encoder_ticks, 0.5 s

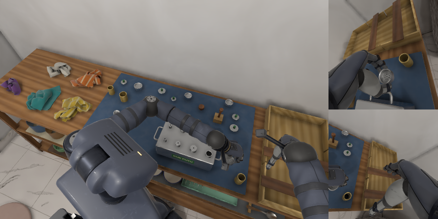R joints -14 127 26 113 101 -53 44, 509 -309 360, 0 0 -100, 100 0 0, 96, tips 15 -12 123, 21 106 124, 4 106 125, -13 107 122, -28 104 102. L joints 79 -1 -87 86 52 -66 47, 497 -196 142, 1 0 -100, -71 70 -1, 33, tips 15 -22 124, 24 -70 125, 6 -69 125, -9 -41 58, -21 -40 53. Torso joints 706. Base. Camera 33 -200 1029, 44 39 -81, 65 -76 -1
1884,3495,2342,3334,3200,1440,2543,96,15,-12,123,21,106,124,4,106,125,-13,107,122,-28,104,102,2949,2034,1060,3025,2644,1302,2584,33,15,-22,124,24,-70,125,6,-69,125,-9,-41,58,-21,-40,53,706,0,0,2048

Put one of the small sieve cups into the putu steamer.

1885,3494,2342,3333,3201,1439,2542,96,15,-12,123,21,106,124,4,106,125,-13,107,122,-28,104,102,2986,2257,1113,3252,2722,1255,2556,18,17,-37,122,23,-63,124,6,-63,123,-10,-43,56,-21,-42,51,706,0,0,2048
